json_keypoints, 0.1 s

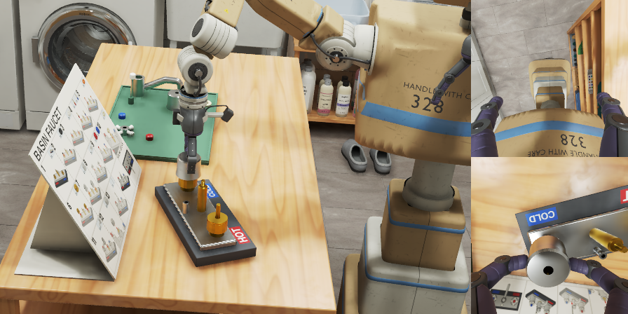R 287 -570 959, 0 0 -100, 97 24 0, 46, tips 0 -34 132, 0 30 131. L 284 -8 1186, 0 0 -100, 0 -100 0, 126, tips 0 75 146, 0 -74 147. Base. Camera 1752 -336 1810, -87 -8 -48, -13 99 8
{"right": {"points": [286.6, -569.8, 1079.3, 254.5, -578.0, 959.2, 319.1, -562.2, 959.3], "thumb": [0.0, -33.5, 132.3], "index": [0.0, 29.5, 130.7]}, "left": {"points": [283.8, -8.4, 1306.2, 283.6, -81.1, 1186.0, 283.5, 65.0, 1186.3], "thumb": [0.0, 74.6, 146.0], "index": [0.0, -74.0, 146.5]}, "base": [0.0, 0.0, 0.000]}

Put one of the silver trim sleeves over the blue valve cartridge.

{"right": {"points": [286.2, -569.9, 1073.5, 261.3, -576.3, 953.5, 311.4, -564.1, 953.5], "thumb": [0.0, -24.2, 129.3], "index": [0.0, 15.8, 126.0]}, "left": {"points": [283.6, -8.3, 1306.2, 283.4, -81.0, 1186.0, 283.4, 65.1, 1186.4]}}
